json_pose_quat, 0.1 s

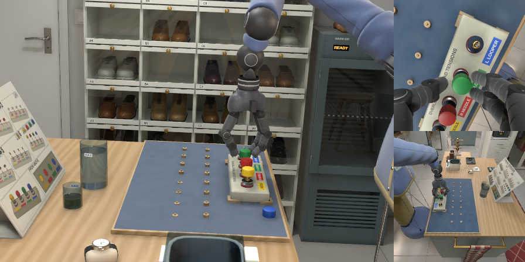R 530 -181 98, 0 -1 -100, -93 -36 1, 36, tips 0 -30 177, 15 28 178, -15 28 178. Camera 563 1376 610, 6 -96 -29, -100 -8 4
{"arm": {"position": [0.530, -0.181, 0.098], "rotation": [0.003, 0.826, -0.564, 0.001], "gripper": 0.036, "thumb": [0.000, -0.030, 0.177], "index": [0.015, 0.028, 0.178], "middle": [-0.015, 0.028, 0.178]}}

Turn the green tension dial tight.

{"arm": {"position": [0.529, -0.180, 0.098], "rotation": [0.003, 0.924, -0.382, 0.001], "index": [0.015, 0.029, 0.178], "middle": [-0.015, 0.029, 0.178]}}
